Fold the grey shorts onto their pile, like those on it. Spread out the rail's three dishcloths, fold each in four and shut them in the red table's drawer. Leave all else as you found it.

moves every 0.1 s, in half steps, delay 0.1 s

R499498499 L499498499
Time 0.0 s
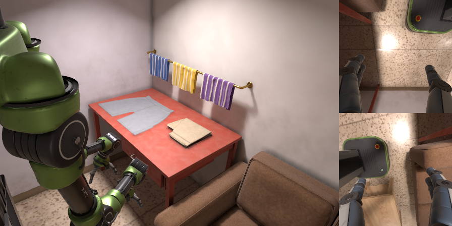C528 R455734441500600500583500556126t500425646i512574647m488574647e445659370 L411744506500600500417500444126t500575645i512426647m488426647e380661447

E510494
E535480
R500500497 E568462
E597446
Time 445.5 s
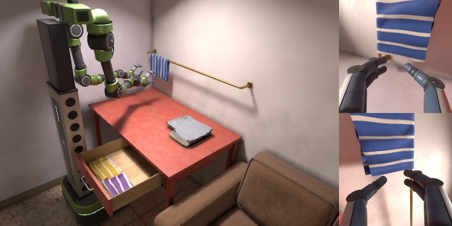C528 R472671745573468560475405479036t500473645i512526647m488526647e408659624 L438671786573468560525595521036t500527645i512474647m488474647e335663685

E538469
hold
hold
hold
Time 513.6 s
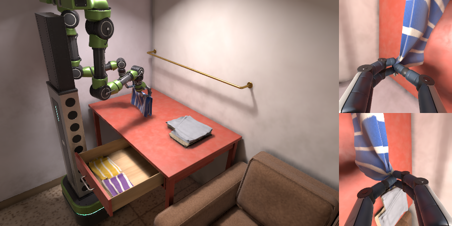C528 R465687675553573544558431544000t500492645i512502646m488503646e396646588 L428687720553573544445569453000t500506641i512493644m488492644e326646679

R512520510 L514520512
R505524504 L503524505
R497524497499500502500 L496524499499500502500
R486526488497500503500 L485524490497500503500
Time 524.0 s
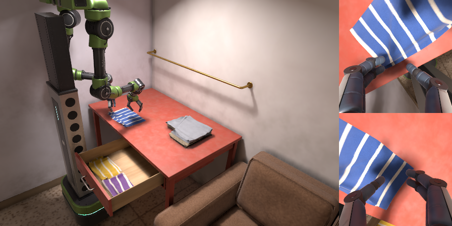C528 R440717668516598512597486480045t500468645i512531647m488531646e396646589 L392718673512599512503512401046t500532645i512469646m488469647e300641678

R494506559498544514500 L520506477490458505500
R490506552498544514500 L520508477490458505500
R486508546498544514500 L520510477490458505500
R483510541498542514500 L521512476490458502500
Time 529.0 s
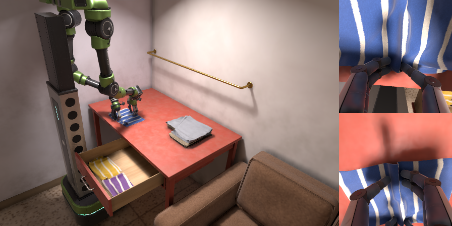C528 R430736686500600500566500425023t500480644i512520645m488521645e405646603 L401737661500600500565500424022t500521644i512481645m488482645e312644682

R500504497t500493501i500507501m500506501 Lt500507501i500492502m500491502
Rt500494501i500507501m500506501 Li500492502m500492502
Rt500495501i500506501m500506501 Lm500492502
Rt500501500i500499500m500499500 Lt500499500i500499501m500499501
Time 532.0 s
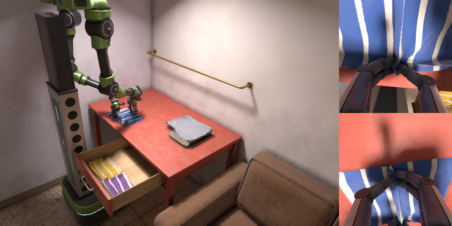C528 R430737686500600500566500425003t500490643i512510644m488510645e405646603 L401737661500600500565500424000t500508641i512491644m488490644e312644682

Rt500507497i500494498m500494498 Lt500488494i500511496m500511496
Rt500515492i500488495m500487495 Lt500486493i500512495m500513495
Rt500518490i500486494m500485493 Lt500486493i500513495m500513495
Rt500517491m500486494 Lt500486493
hold
R500504500 L497504497m500513495
hold
Lt500485493
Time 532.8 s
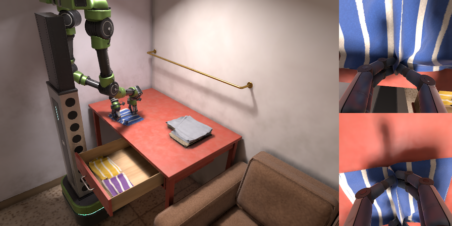C528 R430737686500600500566500425000t500492642i512508644m488508644e405646603 L401737661500600500565500424000t500507641i512492644m488492644e312644682

hold
Li500513494
Lt500485492
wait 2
R500500497 L497502500
R500494497 L497496500
R501488498 L497490500
R500480500 L498482499m500513494
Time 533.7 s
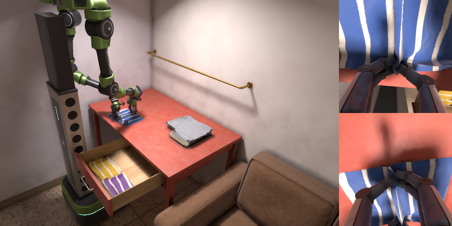C528 R430736686500600500566500425000t500492642i512508644m488508644e405646603 L401736661500600500565500424000t500506642i512492644m488492644e312644682

R500472500 L498472499
R498466499 L497466497m500513494
R498460499 L497460497
R498454499 L497456497
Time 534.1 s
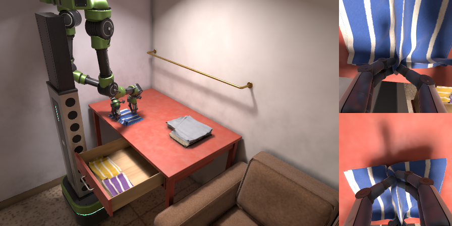C528 R430732686500600500566500425000t500492642i512508644m488508644e404646601 L401732661500600500565500424000t500506642i512492644m488492644e310644682

R498450499i500487494 L498452499
R498448499 L498448499
R498448499 L498446499
R498446499 L498446499
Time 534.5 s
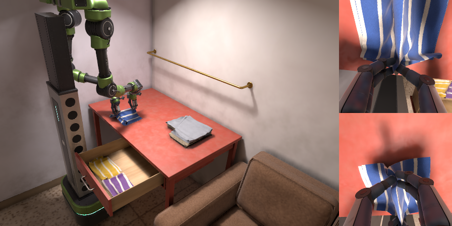C528 R430723686500600500566500425000t500492642i512508644m488508644e403646599 L401723661500600500565500424000t500506642i512492644m488492644e307643682

R500446500 L498446499
R498446499 L498446499
R498446499 L498448499
R498446499 L498448499
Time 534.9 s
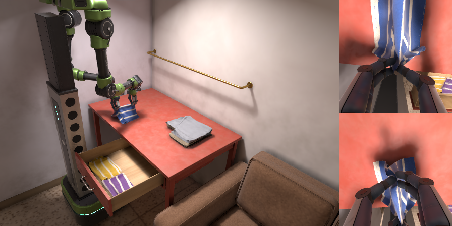C528 R430713686500600500566500425000t500492642i512508644m488508644e402646597 L401713661500600500565500424000t500506642i512492644m488492644e305643682

R498448499 L498448499
R500450497 L498450499
R500456497 L498456499
R500460500 L500462500
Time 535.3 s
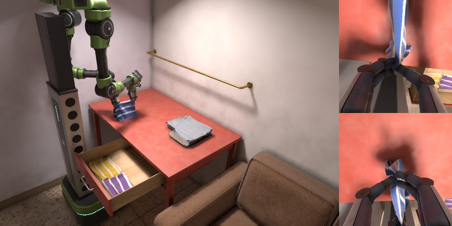C528 R430704686500600500566500425000t500492642i512508644m488508644e402646596 L401704661500600500565500424000t500506642i512492644m488492644e304642683

R498468499 L500468500
R498472499 L498472499i500513494
R498480499 L498478499
R498484499 L498484499
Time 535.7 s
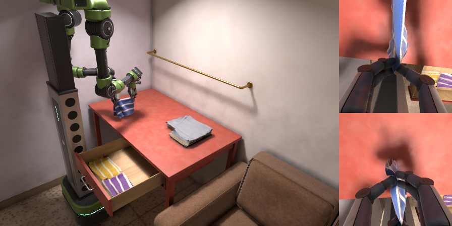C528 R430698686500600500566500425000t500492642i512508644m488508644e402646596 L401698661500600500565500424000t500506642i512493644m488492644e304642682

hold
hold
hold
hold
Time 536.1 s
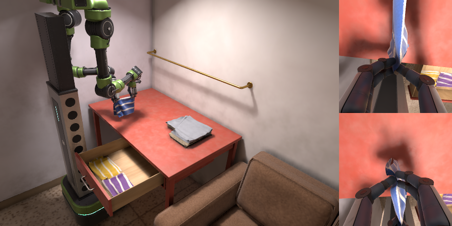C528 R430697686500600500566500425000t500492642i512508644m488508644e402646596 L401697662500600500565500424000t500506642i512493644m488492644e304642682

hold
hold
hold
B500500499
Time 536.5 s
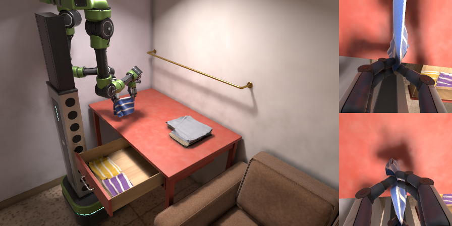C528 R430697686500600500566500425000t500492642i512508644m488508644e402646596 L401697662500600500565500424000t500506642i512493644m488492644e304642682

B500500494
B500500487
B500500479
B500500472
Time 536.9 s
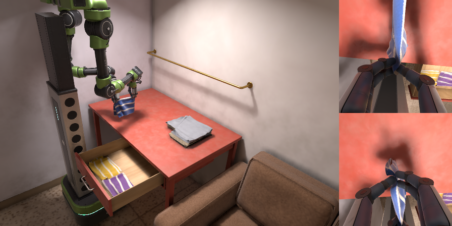C528 R431697684500600500564500423000t500492642i512508644m488508644e401646595 L402697660500600500563500423000t500506642i512493644m488492644e305642683

B500500465
B500500458
B500500451
B500500445
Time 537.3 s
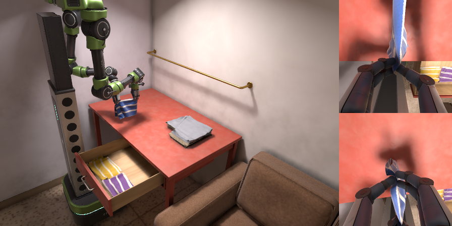C528 R438697673500600500553500415000t500492642i512508644m488508644e397646589 L406697653500600500553500415000t500506642i512493644m488493644e313642689

Li500513494 B500500440
B500500435
B500500430
B500500426
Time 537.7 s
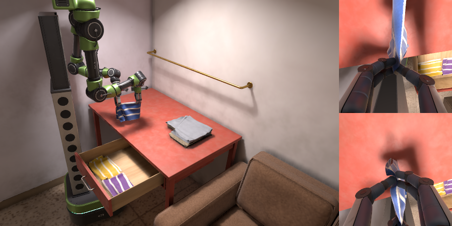C528 R445697658500600500538500408000t500492642i512508644m488508644e391646583 L410697644500600500538500408000t500506641i512493644m488493644e322642694

B500500422
B500500419
B500500417
B500500416
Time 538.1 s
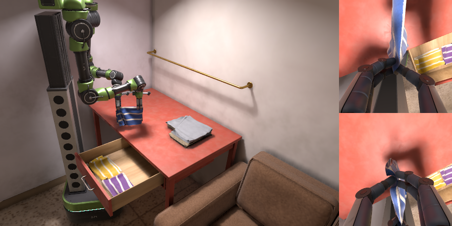C528 R450697635500600500516500401000t500492642i512508644m488508644e380646575 L413697629500600500516500401000t500506641i512493644m488493644e339642698

B500500415
B500500415
B500500415
Lm500513494 B500500416
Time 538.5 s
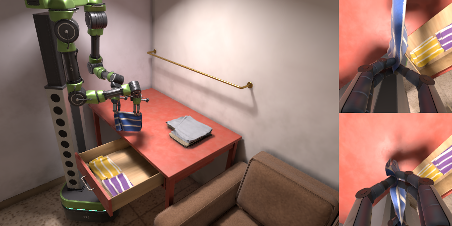C528 R449697610500600500491500400000t500492642i512508644m488508644e367646569 L412697614500600500490500400000t500506641i512493644m488493644e357642699

B500500418
B500500420
B500500423
B500500427
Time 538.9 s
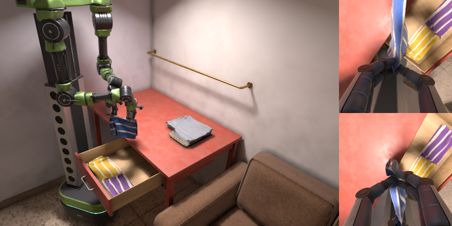C528 R441697584500600500464500407000t500492642i512508644m488508644e349646567 L407697598500600500464500407000t500506641i512493644m488493644e379642694

B500500431
B500500436
B500500441
B500500447
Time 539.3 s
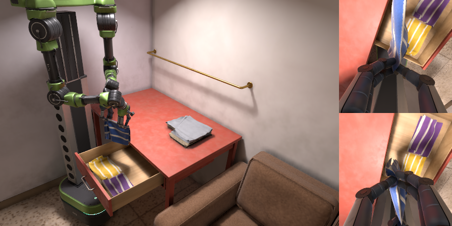C528 R433697569500600500449500414000t500492642i512508644m488508644e340646567 L401697588500600500448500414000t500506641i512493644m488493644e389642688

B500500453
B500500459
B500500466
B500500474
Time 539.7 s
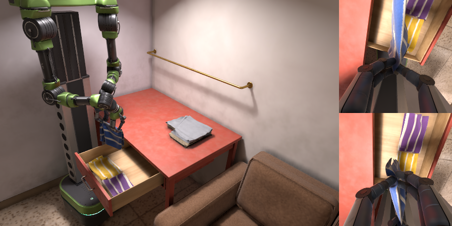C528 R425697558500600500437500422000t500492642i512508644m488508644e332646570 L395697582500600500437500422000t500506641i512493644m488493644e398642682

B500500481
B500500488
hold
hold
